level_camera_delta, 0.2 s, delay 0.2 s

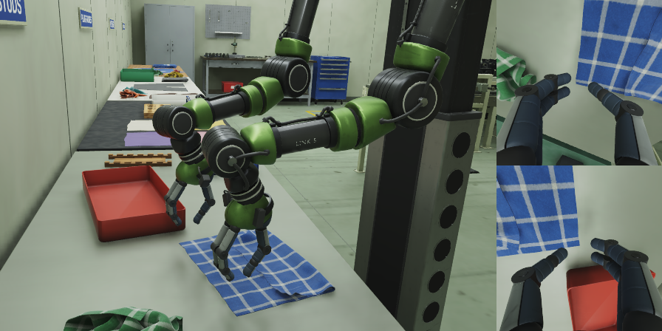R -130 420 957, -16 98 -8, -86 -18 -47, 34, tips 0 -26 145, 12 25 146, -12 25 147. L -3 420 727, -15 99 -8, 87 17 47, 26, tips 0 22 146, 12 -20 146, -12 -21 146. Base. Camera 1316, 1 29 96, 100 -4 0

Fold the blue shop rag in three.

R512522501503501495477t500515496i500487497m500487497 L508521498502501496501t500500500i500500500m500500500 B500500500
